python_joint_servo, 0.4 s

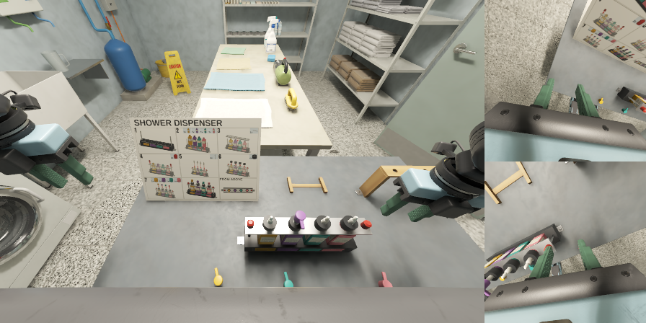R joints 121 84 -91 134 94 -93 63, 343 -365 978, 0 0 -100, -23 -97 0, 48. L joints 136 76 -94 124 -76 100 -122, 381 358 1054, 1 -1 -100, 15 -99 1, 42. Torso joints 426. Base. Head 0 48. Camera 182 0 1333, 67 0 -74, 0 -100 0
right.servo_j([2.105, 1.466, -1.582, 2.333, 1.647, -1.629, 1.104])
right.gripper.move(0.048)
left.servo_j([2.368, 1.328, -1.635, 2.165, -1.333, 1.748, -2.129])
left.gripper.move(0.042)
torso.move(0.426)
base.move(0.000, 0.000, 0.000)
head.move(-0.001, 0.838)

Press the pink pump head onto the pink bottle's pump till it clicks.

right.servo_j([2.056, 1.504, -1.608, 2.322, 1.587, -1.584, 1.061])
